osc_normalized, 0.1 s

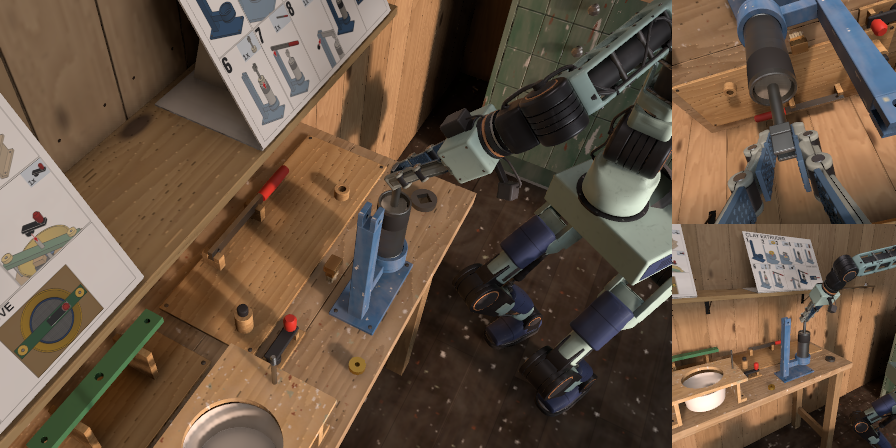R 548 -72 268, 34 -56 -75, 85 52 0, 19. Base. Camera 1025 488 999, -35 -54 -77, -87 49 5

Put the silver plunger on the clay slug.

[-0.002, 0.000, -0.016, 0.000, 0.000, 0.000, 1.00, 0.000, 0.000, 0.000]
